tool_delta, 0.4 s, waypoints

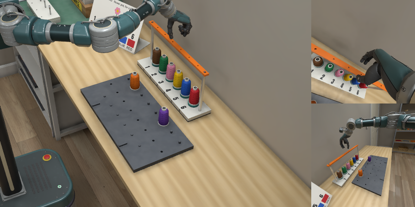R 119 1050 1624, 0 100 -1, 88 1 48, 44, tips 15 17 125, 24 76 126, 7 77 126, -10 40 66, -21 39 59. Base. Camera 2140, 2 67 75, 100 -2 0

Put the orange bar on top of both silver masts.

R500500472500500500501t500500500i500500500m500500500r500500500l500500500 B500499500
